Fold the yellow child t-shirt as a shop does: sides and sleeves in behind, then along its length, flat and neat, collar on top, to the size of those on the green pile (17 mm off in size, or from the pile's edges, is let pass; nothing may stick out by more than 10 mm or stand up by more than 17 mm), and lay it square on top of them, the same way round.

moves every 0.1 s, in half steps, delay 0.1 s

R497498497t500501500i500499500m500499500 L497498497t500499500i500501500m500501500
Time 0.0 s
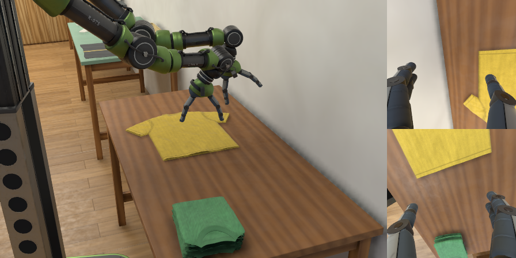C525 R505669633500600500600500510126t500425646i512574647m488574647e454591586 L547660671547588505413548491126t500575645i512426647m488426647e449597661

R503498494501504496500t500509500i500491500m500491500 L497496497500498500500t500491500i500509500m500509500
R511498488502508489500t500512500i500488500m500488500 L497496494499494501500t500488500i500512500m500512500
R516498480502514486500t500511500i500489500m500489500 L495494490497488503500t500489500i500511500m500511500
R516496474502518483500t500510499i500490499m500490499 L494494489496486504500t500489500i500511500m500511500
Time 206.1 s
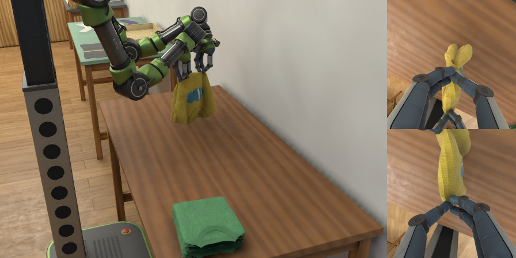C525 R484655707495599516568515428000t500492645i512504646m488503646e440634630 L508655730484598508564516425000t500506645i512498644m488493647e426629723

hold
hold
hold
hold
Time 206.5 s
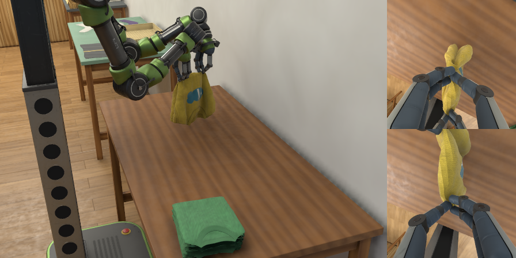C525 R484655707495599516568515428000t500492645i512504646m488503646e440634630 L507655730484598508564516425000t500506645i512498644m488493647e426629723

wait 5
R496500504500502500500 L496498502499500499500
R490498510501504501500 L493498507
R488498516501506501500 L492498512497502497500
R485498519501508501500 L489498514497504497500
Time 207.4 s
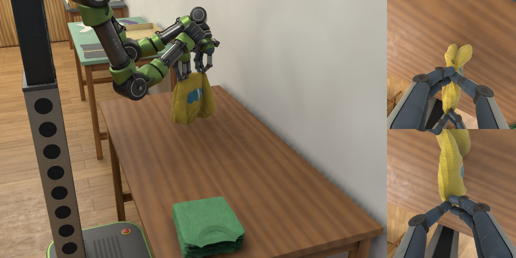C525 R484655708495599516567516427000t500492645i512504646m488503646e440634630 L507655731485599507564515425000t500506645i512498644m488493647e426629723

R484500520501508501500 L488498516497506497500
R482500522503508503500 L488498516497508497500
R482500522503508503500 L488498516497508497500
R481498523504510501500 L489500517497508497500
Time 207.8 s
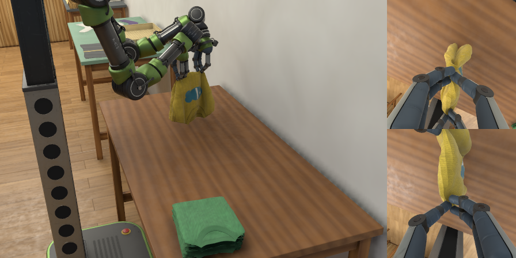C525 R481655712494598517563517424000t500492645i512504646m488503646e439635631 L506655733487599506562513423000t500506645i512498644m488493647e424630724

R480500525504510501500 L488500519497508497500
R480500528504510501500 L486500517497510497500
R478500529503510503500 L485500519498512496500
R477502530503512503500 L484500520498512496500
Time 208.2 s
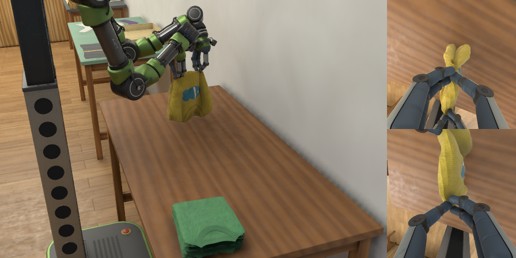C525 R479655716494598520559519422000t500492645i512504646m488503646e438635631 L504655736488599505559511420000t500506645i512498644m488493647e423630725

R474502533504514501500 L484502520496514496500
R471504533506514503500 L482502522496514496500
R471504533506516503500 L481504520494516495500
R470504535507516504500 L479504522494516495500
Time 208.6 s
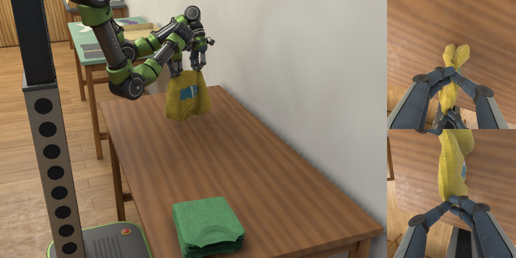C525 R475656721494597522553521418000t500492645i512504646m488503646e436635632 L502656740491600504553508415000t500506645i512498644m488493647e421631727

R470506535507518504500 L479506519494518495500
R470508535506518503500 L481508518496518496500
R473512529507516501500 L482512513496516496500
R477514522507514501500 L485514508497514497500
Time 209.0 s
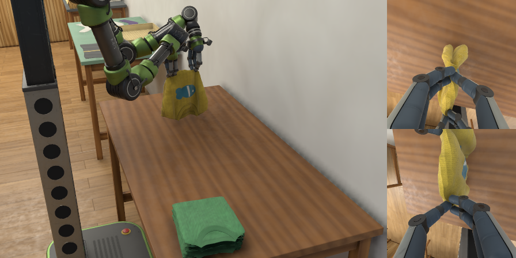C525 R470657727494597525545525414000t500492645i512504646m488503646e434636631 L499657743494600501545503411000t500506645i512498644m488493647e419631728

R482518510504512501500 L487518499497512497500
R487520502504510501500 L491520492499510499500
R494524492501508501500 L497524483501508499500
R498528482 L501526476
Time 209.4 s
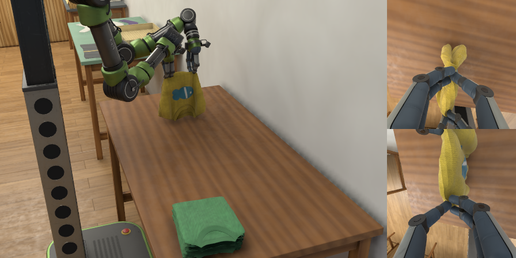C525 R467660730496596528538528412000t500492645i512504646m488503646e431637629 L497660744496600500537501407000t500506645i512498644m488493647e417632728

R503530473 L505530469503504500500
R506532467499502499500 L506532464504502501500
R509534462 L509534462
R509538459 L509536459506500503500
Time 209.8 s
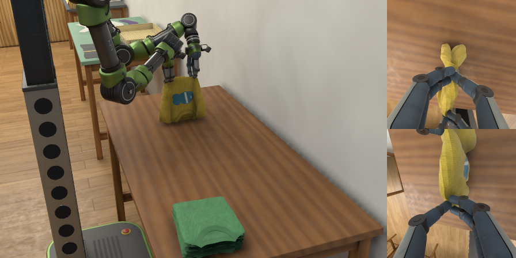C525 R468665727496596528536528411000t500492645i512504646m488503646e429638625 L498665739496600501535503407000t500506645i512498644m488493647e416633726

R509538459 L510538457506500503500
R510538457 L511538456506502503500
R510540457500502500500 L511540456506502503500
R510540457 L511540453506502503500
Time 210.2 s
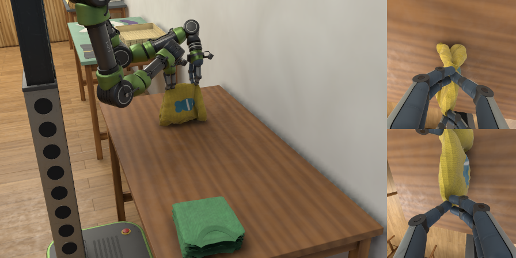C525 R469671721496596528536527411000t500492645i512504646m488503646e427638621 L499671734494600504535506407000t500506645i512498644m488493647e416633723

R510542454 L511540453506502503500
R510540457 L511538453506502503500
R510540457500502500500 L511538456507502504500
R510538457 L511538456507502504500
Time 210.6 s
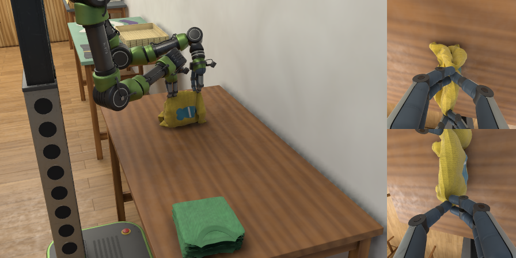C525 R471678714496596528535527410000t500492645i512504646m488503646e424639617 L502678726492599507534510406000t500506645i512498644m488493647e416633721

R510540457 L511540456507502504500
R510540460501502499500 L511540456506502503500
R510540460 L511538459506502503500
R510538460 L511538459506502503500
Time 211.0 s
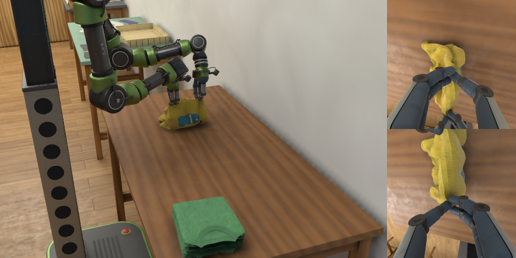C525 R473684707497596528534528410000t500492645i512504646m488503646e422639613 L504684720490599512532514406000t500506645i512498644m488493647e418633718

R512536461500502500500 L510536460507502504500
R510538463 L510536460
R510538463500502500500 L512536461506502503500
R509538464 L510538463506502503500
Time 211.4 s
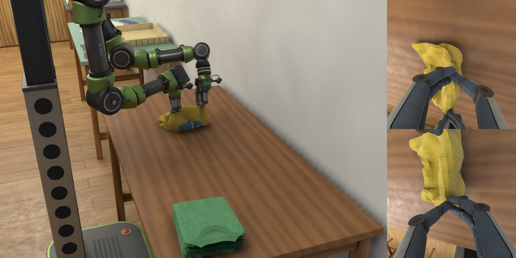C525 R475691701497596529533528410000t500492645i512504646m488503646e420640610 L506691713488598515531518407000t500506645i512498644m488493647e421632716

R509538464 L510538463509502503500
R509538464503500500500 L509538464509500503500
R509536464 L509536464509500503500
R507536466 L507536466507500501500
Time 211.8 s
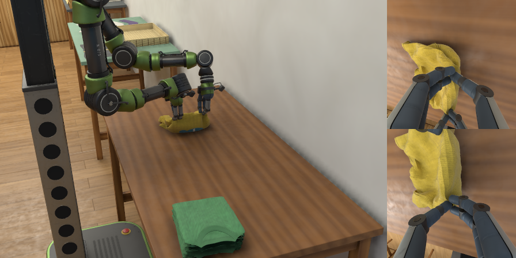C525 R477697696497596529533528410000t500492645i512504646m488503646e418640609 L508697707486597519530523407000t500506645i512498644m488493647e424630713

R509536467 L509534467507500501500
R509534470501500501500 L509534467507500501500
R508532471 L508532469
R506530473 L508530471504502501500
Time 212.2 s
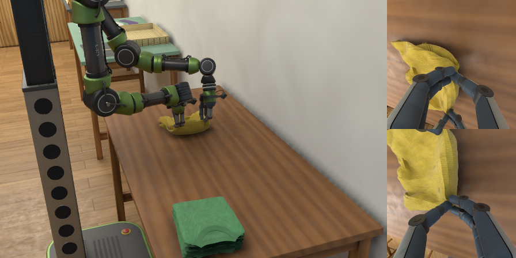C525 R479703690497595530533530410000t500492645i512504646m488503646e417640608 L509703702484596524530527408000t500506645i512498644m488493647e428628711

R506528476 L505528474504502501500
R506526476 L505524477
R506522479 L504522479503500500500
R504520481 L504520481
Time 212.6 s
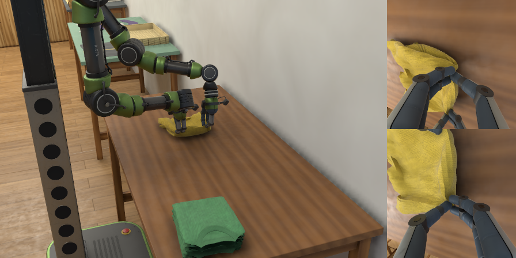C525 R480708686496595531533530411000t500492645i512504646m488503646e417640608 L511708698484595526529530409000t500506645i512498644m488493647e432626708

R504516484 L504516484
R502514486 L502514486
R502512486 L502512486
R502510489 L502510489
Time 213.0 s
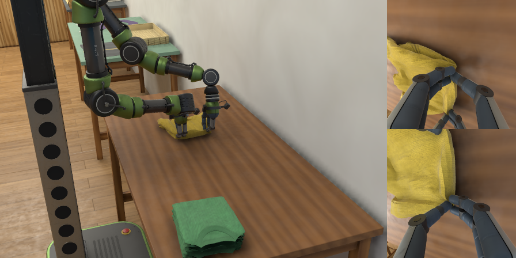C525 R481711683496595531533530410000t500492645i512504646m488503646e417640608 L512712695484595527529531409000t500506645i512498644m488493647e435623706

R500508492 L501506493
hold
L497500497
hold
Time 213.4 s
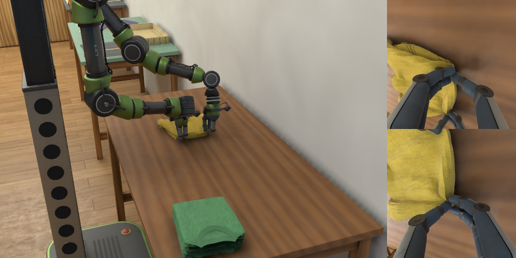C525 R482713681496595531533530410000t500492645i512504646m488503646e417640608 L512713693484595527529531409000t500506645i512498644m488493647e437623706

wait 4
L497498503
hold
hold
hold
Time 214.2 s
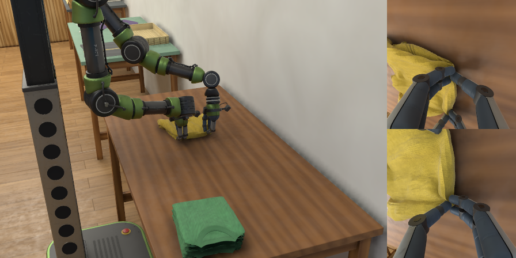C525 R482713681496595531533530410000t500492645i512504646m488503646e417640608 L512713693484595527529531409000t500506645i512498644m488493647e436623706

hold
Rt500511495i500493497m500494497 L497500500t500492496i500502499m500510496
Rt500500498i500503499m500504499 Lt500502499i500493501m500499498
Rt500488500i500515500m500516500 Lt500514501i500483502m500488500
Rt500484501i500519501m500519501 Lt500518501i500480502m500484500
Rt500485501i500517501m500517501 Lt500517501m500484500
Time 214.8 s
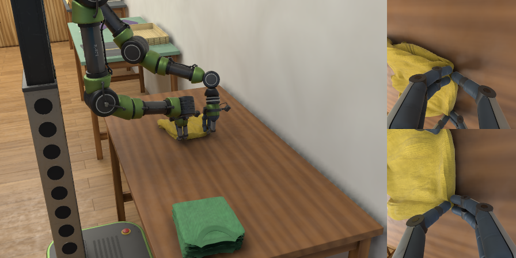C525 R482713681496595531533530410006t500487645i512510646m488510646e417640608 L512713693484595527529531409006t500512645i512489646m488489646e436623706

Lt500509501m500491500
Rt500497500i500504500m500504500 Lt500503500
Ri500501500m500501500 Lm500499500
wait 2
R500498500
L499498499
R501498499
R500498497 L500496497
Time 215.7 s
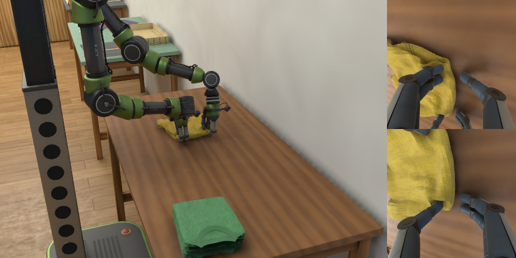C525 R482713681496595531533530410030t500476646i512523647m488523646e417640608 L512713693484595527529531409030t500524645i512477647m488477646e436623706

L498496496499500499500
R500496497 L498496496
R499496499499502499500 L498496496
R499494499 L499494499497502500500
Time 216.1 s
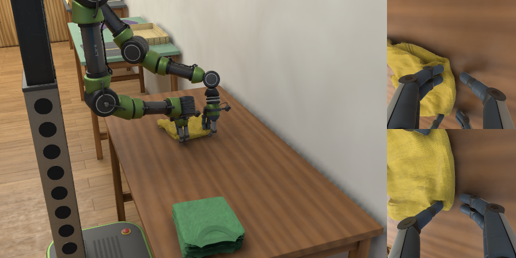C525 R482713681496595531533530410030t500476646i512523647m488523646e417640608 L512712693484595527529530409030t500524645i512477647m488477646e436623706

R499492499 L500492500
R499488499497500500500 L499486501496500499500
R497478500496500499500 L499476501494500497500
R496464502494500497500 L497462503493500496500
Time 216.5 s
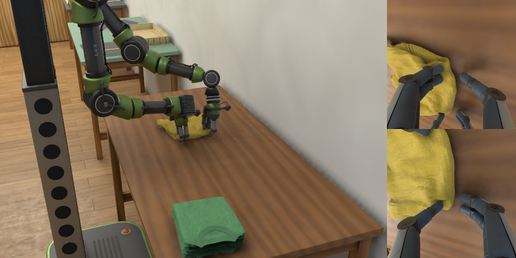C525 R482712681497595530532529410030t500476646i512523647m488523646e417640608 L513712693484595525528529409030t500524645i512477647m488477646e436623706

R494450503494502497500 L499450504491500495500
R492442503494502497500 L497442506491500495500
R490442507493500499500 L497442509491498495500
R488446513493500499500 L496446516491498495500
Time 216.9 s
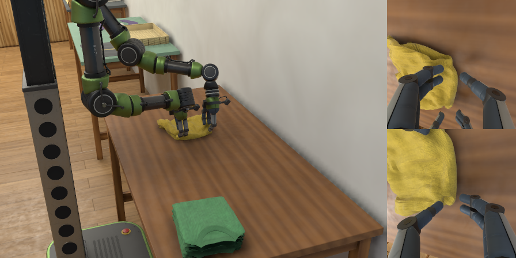C525 R482704681498596527532526409030t500476646i512523647m488523646e414640607 L513703693487597520529523407030t500524645i512477647m488477646e430627708

R482452525493500499500 L495452528489498495500
R474456542491500497500 L492456547489500495500
R464460559491500497500 L488460568489500495500
R456464576490500496500 L486464585489500495500
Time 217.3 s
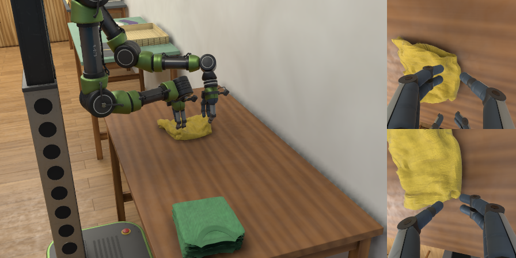C525 R479697684499597523532522408030t500476646i512523647m488523646e414640606 L512697697490598515530518406030t500524645i512477647m488477646e427629711

R452470584493502496500 L483470594489500495500
R452476586493502496500 L484476595489500495500
R454482581493502499500 L484484590490500496500
R457488575493500499500 L486490583491500495500
